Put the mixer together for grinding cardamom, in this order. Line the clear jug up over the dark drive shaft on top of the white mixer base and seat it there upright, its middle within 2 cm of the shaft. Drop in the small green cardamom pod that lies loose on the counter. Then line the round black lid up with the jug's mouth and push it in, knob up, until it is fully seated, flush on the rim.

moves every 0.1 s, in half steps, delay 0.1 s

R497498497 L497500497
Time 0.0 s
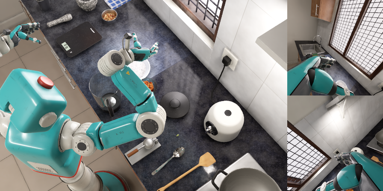C562 R494688398512523597589541479064t510492581i514569582m503570583r492570580l481569568e497705336 L407689408590538521526492404063t510508581i514431582m503430583r492430580l481431568e343711388

R500500497
R504504495497500497500
R514512493492500491500
R524522491488500487500
R533532489483498483500
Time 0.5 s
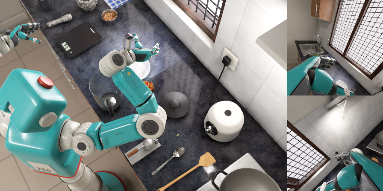C562 R496690397513526596590537478064t510492581i514569582m503570583r492570580l481569568e498707335 L407689408590538521526492404063t510508581i514431582m503430583r492430580l481431568e343711388

R540544487476496479500e509526471
R544558486470492474500e509532465
R544572486465488470500e509544465
R542586486460482467500
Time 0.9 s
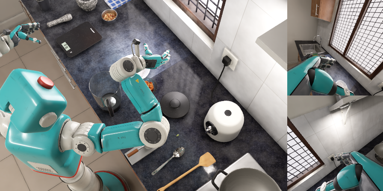C562 R505701395514541590596517477064t510492581i514569582m503570583r492570580l481569568e500714327 L407689408590538521526492404063t510508581i514431582m503430583r492430580l481431568e343711388

R533602489457474465500
R518614495454466462500
R498622499454460462500e492584472
R486626501458458463500e485592481 L497498497
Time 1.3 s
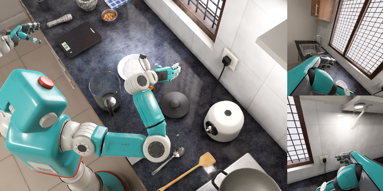C562 R511724393512565575599486497064t510492581i514569582m503570583r492570580l481569568e500730320 L407689408590539521526492404063t510508581i514431582m503430583r492430580l481431568e343711388

R476624506464464466500e477594490
R475624502466478473500e469590499
R465626501466488481500e461590511
R449630503462490488500e454586519
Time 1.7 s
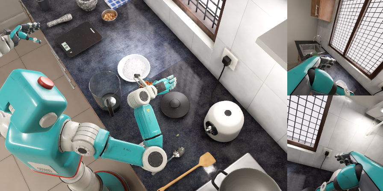C562 R507751394513580559591467524064t510492581i514569582m503570583r492570580l481569568e494750319 L407689408590539521526492404063t510508581i514431582m503430583r492430580l481431568e343711388

R427624508461486493500e448580529
R403608514464480492500e442574537
R384586521468474491500e438566544
R373562524475470489500e437554548
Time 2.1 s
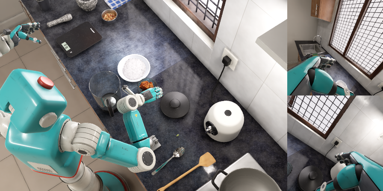C562 R491776396514592537585470543064t510492581i514569582m503570583r492570580l481569568e482766326 L407689408590539521526492404063t510508581i514431582m503430583r492430580l481431568e343711388

R369540526482466487500e437544548
R368518523488464487500e437536548
R374502520492464485500e439526545
R383490515498468485500
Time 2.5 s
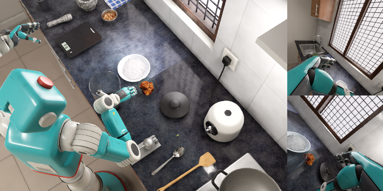C562 R463783401515594529568469566064t510492581i514569582m503570583r492570580l481569568e468774335 L407689408590538521526492404063t510508581i514431582m503430583r492430580l481431568e343711388

R397482508502470486500
R414478504503474487500
R429478502505480488500
R448480499505484491500
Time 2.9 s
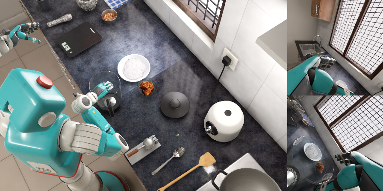C562 R442780404519592534550461578064t510492581i514569582m503570583r492570580l481569568e459776342 L406689408590538521526492404063t510508581i514431582m503430583r492430580l481431568e343711388

R466484497504488495500
R483492495
R494498498501498498500
hold
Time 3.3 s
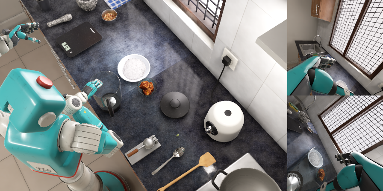C562 R436777404520591537543458580064t510492581i514569582m503570583r492570580l481569568e456776343 L406689408590538521526492404063t510508581i514431582m503430583r492430580l481431568e343711388

R503498497
hold
R503500497t500502501i500498501m500498500r500498500l500498501
R504514495t500505501i500495501m500495500r500495500l500497502
R507532492m500495500r500495500
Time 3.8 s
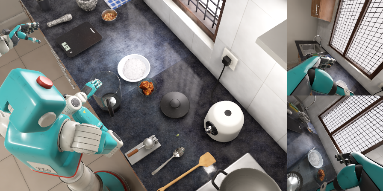C562 R436777404520591537543458580064t510493582i514568582m503569583r492569580l481567568e457776342 L406689408590538521526492404063t510508581i514431582m503430583r492430580l481431568e343711388

R506544490t500505500i500495500m500495500r500495500l500498501
R505550491500500503500t500504500i500496500m500495500r500495500l500497502
R502552494t500504500m500495500r500495500l500497502
R503550497t500505500i500496500m500495500r500495500l500497501e508500491
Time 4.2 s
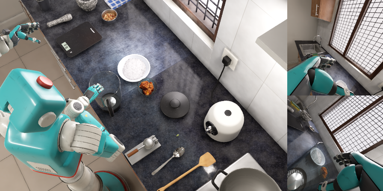C562 R437787403519591537543458580052t510500582i514562583m503562583r492562580l481564570e459777337 L407689408590538521526492404063t510508581i514431582m503430583r492430580l481431568e343711388

R501544498m500495500r500495500l501496502e505500497
R501540498t500504500i500497500m500495500r500495500l500496501e503500497
R501526496t500504500i500497500m500495500r500495500l500492501
R501510496t500504500i500497500m500495500r500495500
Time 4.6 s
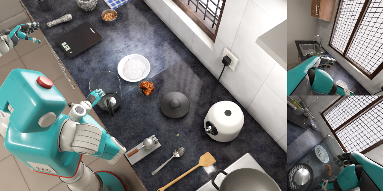C562 R437796403519591537543458580043t510504582i514558583m503556583r492556580l482559572e459777336 L407689408590538521526492404063t510508581i514431582m503430583r492430580l481431568e343711388

Rt500504500i500497500m500495500r500495500l500500501
Rt500504500i500496500m500495500r500495500
Rt500504500i500496500m500495500r500495500
Rt500504500i500496500m500495500r500495500l500501500
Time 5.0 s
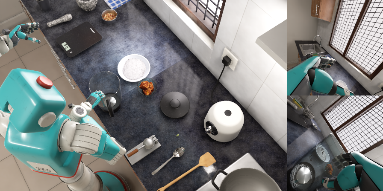C562 R437797403519591537543458580033t510509582i514554583m503550583r492550580l482559572e459777336 L406689408590538521526492404063t510508581i514431582m503430583r492430580l481431568e343711388

Rt500504500i500495500m500495500r500495500
Rt500505500i500494500m500495500r500495500
Ri500494500m500495500r500495500
Rt500505500i500494500m500495500r500495500
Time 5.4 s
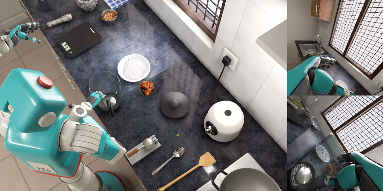C562 R437797403519591537543458580022t510514582i514547583m503544583r492544580l482560572e459777336 L407689408590538521526492404063t510508581i514431582m503430583r492430580l481431568e343711388

Rt500505500i500493500m500495500r500495500
Rt500505500i500493500m500495500r500495500
Rt500505500i500493500m500495500r500495500
Rt500505500i500493500m500495500r500495500
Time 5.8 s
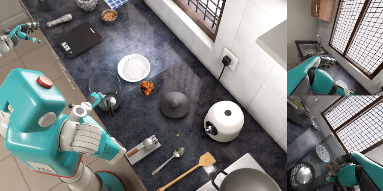C562 R437797403519591537543458580009t510520582i514540583m503538583r492538580l482560572e459777336 L407689408590538521526492404063t510508581i514431582m503430583r492430580l481431568e343711388

Rt500505500i500493499m500495500r500495500
Rt501510496i500494497m500498498r500495500
Rt503523489i499489494m500496497l500499500
Rt504527485i499490494m500495496r501495497l500498501
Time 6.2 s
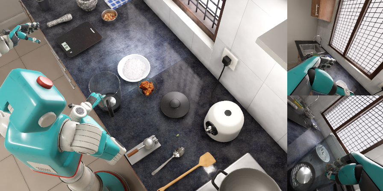C562 R437797403519591537543458580001t510522582i514532582m503533582r492533581l482560572e459777336 L407689408590538521526492404063t510508581i514431582m503430583r492430580l481431568e343711388

Rt504527484i499490495m501494496r502493496l500497501
Rt504528482i499488494m501493496r502492495l500496501
Rt505530479i499486492m501492495l500497501
Rt504529480i499485491r500494496l500499500
